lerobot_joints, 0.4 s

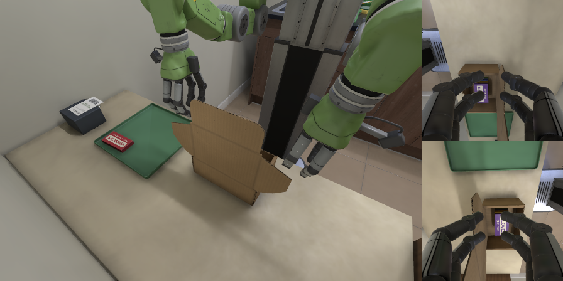R joints -3 -3 89 33 113 164 -68, 530 -141 235, 1 12 -99, -100 0 -2, 26, tips 18 -21 147, 18 20 146, -18 21 147, -18 -20 146. L joints 0 1 87 31 81 -161 -105, 543 162 232, 1 -15 -99, 100 -2 2, 25, tips 18 21 147, 18 -21 146, -18 -21 146, -18 21 146. Torso joints 682. Base. Camera 847 158 542, -57 -41 -71, -57 82 -2
{"right_j1.pos": -3.3, "right_j2.pos": -2.6, "right_j3.pos": 89.2, "right_j4.pos": 33.1, "right_j5.pos": 113.2, "right_j6.pos": 164.2, "right_j7.pos": -67.5, "right_grip.pos": 20, "right_thumb_x.pos": 18.4, "right_thumb_y.pos": -21.4, "right_thumb_z.pos": 146.6, "right_index_x.pos": 18.4, "right_index_y.pos": 20.4, "right_index_z.pos": 146.3, "right_middle_x.pos": -18.4, "right_middle_y.pos": 21.2, "right_middle_z.pos": 146.5, "right_ring_x.pos": -18.4, "right_ring_y.pos": -20.4, "right_ring_z.pos": 146.3, "left_j1.pos": 0.1, "left_j2.pos": 0.9, "left_j3.pos": 86.6, "left_j4.pos": 31.0, "left_j5.pos": 80.8, "left_j6.pos": -160.8, "left_j7.pos": -105.4, "left_grip.pos": 20, "left_thumb_x.pos": 18.4, "left_thumb_y.pos": 20.7, "left_thumb_z.pos": 146.5, "left_index_x.pos": 18.4, "left_index_y.pos": -20.5, "left_index_z.pos": 146.3, "left_middle_x.pos": -18.4, "left_middle_y.pos": -20.6, "left_middle_z.pos": 146.3, "left_ring_x.pos": -18.4, "left_ring_y.pos": 20.5, "left_ring_z.pos": 146.3, "t1.pos": 681.9, "forward.pos": 0.0, "left.pos": 0.0, "turn_left.pos": 0.0}

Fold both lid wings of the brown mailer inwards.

{"right_j1.pos": -1.6, "right_j2.pos": 5.5, "right_j3.pos": 80.9, "right_j4.pos": 31.0, "right_j5.pos": 122.2, "right_j6.pos": 155.1, "right_j7.pos": -61.1, "right_grip.pos": 14, "right_thumb_x.pos": 18.4, "right_thumb_y.pos": -16.2, "right_thumb_z.pos": 146.6, "right_index_x.pos": 18.4, "right_index_y.pos": 16.4, "right_index_z.pos": 146.3, "right_middle_x.pos": -18.4, "right_middle_y.pos": 16.2, "right_middle_z.pos": 146.5, "right_ring_x.pos": -18.4, "right_ring_y.pos": -16.4, "right_ring_z.pos": 146.3, "left_j1.pos": -3.0, "left_j2.pos": 5.4, "left_j3.pos": 82.2, "left_j4.pos": 29.4, "left_j5.pos": 72.7, "left_j6.pos": -152.8, "left_j7.pos": -109.0, "left_grip.pos": 13, "left_thumb_x.pos": 18.4, "left_thumb_y.pos": 15.7, "left_thumb_z.pos": 146.5, "left_index_x.pos": 18.4, "left_index_y.pos": -16.5, "left_index_z.pos": 146.2, "left_middle_x.pos": -18.4, "left_middle_y.pos": -16.6, "left_middle_z.pos": 146.3, "left_ring_x.pos": -18.4, "left_ring_y.pos": 16.5, "left_ring_z.pos": 146.3, "t1.pos": 680.4, "forward.pos": -0.2, "left.pos": -0.1, "turn_left.pos": 0.0}
